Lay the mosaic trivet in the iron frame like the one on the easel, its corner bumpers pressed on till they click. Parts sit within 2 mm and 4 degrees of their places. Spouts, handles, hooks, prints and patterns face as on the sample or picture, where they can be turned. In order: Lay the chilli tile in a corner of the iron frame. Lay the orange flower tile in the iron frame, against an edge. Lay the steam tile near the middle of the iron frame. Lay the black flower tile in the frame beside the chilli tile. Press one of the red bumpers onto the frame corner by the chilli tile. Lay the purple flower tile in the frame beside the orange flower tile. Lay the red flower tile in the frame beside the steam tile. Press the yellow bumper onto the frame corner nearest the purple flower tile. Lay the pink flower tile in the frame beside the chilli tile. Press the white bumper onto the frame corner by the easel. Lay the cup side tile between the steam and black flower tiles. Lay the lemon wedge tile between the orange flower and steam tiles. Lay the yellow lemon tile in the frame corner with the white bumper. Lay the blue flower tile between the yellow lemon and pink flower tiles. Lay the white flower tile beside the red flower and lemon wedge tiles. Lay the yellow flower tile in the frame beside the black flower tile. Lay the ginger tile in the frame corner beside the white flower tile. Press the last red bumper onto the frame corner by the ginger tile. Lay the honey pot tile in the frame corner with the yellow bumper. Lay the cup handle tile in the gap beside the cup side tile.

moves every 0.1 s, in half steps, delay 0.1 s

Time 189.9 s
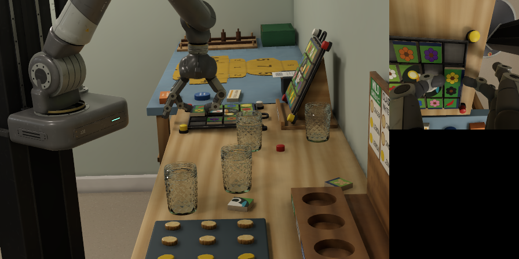C517 R496632721494600501400494505035t500470658i530595676m500528660r470595676e456506652

R500514502500502498500
R500516502
R500514500
R500510500
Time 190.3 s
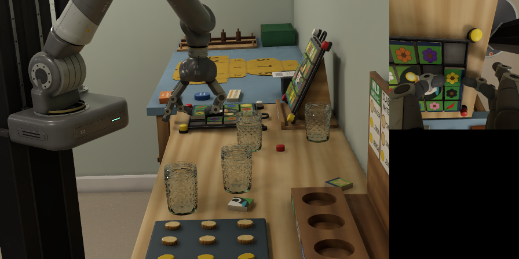C517 R496635721495600501400495506035t500470658i530595676m500528660r470595676e458507653

hold
R500500500
hold
Rt500509496m500485494
Rt500503499m500495498
Rt500499500m500501500
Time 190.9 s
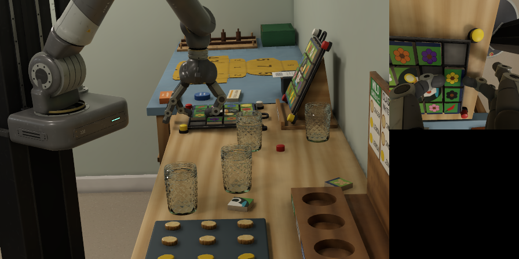C517 R496635721495600501400495506035t500470659i530595676m500528661r470595676e459507653

Rt500498500m500502500
Rt500496500m500504500
Rt500493500i500507497m500506500r500507497
Rt500495500i500517491r500517491
